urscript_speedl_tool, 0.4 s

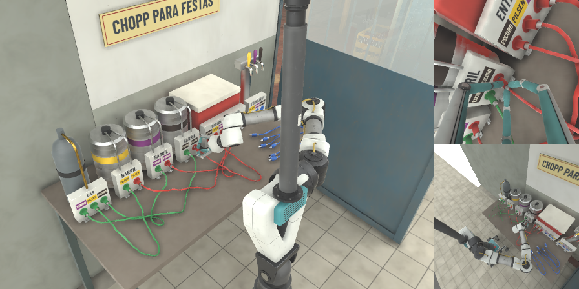R -78 1120 1414, -53 66 53, 44 75 -50, 11, tips 0 -14 197, 9 5 198, -9 6 198. Base. Camera 1973, 0 61 79, 100 -1 0

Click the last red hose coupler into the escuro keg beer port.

speedl(in_tool([-0.003, -0.026, 0.012, 0.26, -0.01, -0.01]), a=5)
rq_move(255)
set_thumb([0.000, 0.007, -0.002])
set_index([-0.008, -0.005, -0.005])
set_middle([0.009, -0.004, -0.005])
set_base([0.000, 0.000, 0.000])
